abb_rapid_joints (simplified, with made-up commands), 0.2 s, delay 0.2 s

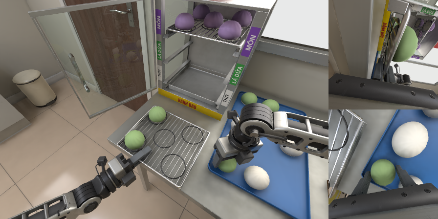R joints 53 52 -77 122 -117 88 51, 337 -186 27, 0 0 -100, 28 -96 0, 66. L joints -7 44 -48 107 35 22 78, 354 73 28, 70 -72 1, -2 0 100, 5. Torso joints 397. Base. Head 3 47. Camera 120 4 490, 68 4 -73, 5 -100 0
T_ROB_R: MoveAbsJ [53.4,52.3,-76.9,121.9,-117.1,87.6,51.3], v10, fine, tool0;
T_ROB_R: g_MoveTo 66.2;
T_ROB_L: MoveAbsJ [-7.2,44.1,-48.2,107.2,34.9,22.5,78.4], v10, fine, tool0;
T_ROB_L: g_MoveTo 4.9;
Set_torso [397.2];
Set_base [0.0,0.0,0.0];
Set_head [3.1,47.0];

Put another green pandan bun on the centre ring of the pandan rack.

T_ROB_R: g_MoveTo 60.2;
T_ROB_L: MoveAbsJ [-7.1,44.0,-48.4,106.9,34.7,23.3,78.5], v20, fine, tool0;
T_ROB_L: g_MoveTo 0.0;
Set_base [-0.2,0.0,0.0];
Set_head [3.0,47.0];
